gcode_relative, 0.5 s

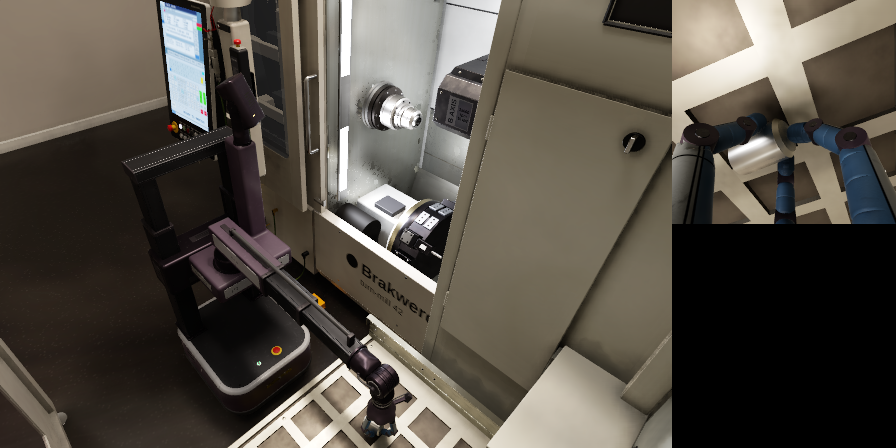R 873 -9 37, 8 -2 -100, 63 -78 7, 29, tips 0 -28 146, 10 6 140, -24 16 146. Camera 1235 -539 1363, -57 53 -63, 68 74 1

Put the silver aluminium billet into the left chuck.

G91 G1 X3.9 Y-1.2 Z25.7 A1.1 B-20.0 C-3.4 S15.2
M100 (middle) -0.7 -0.9 1.0
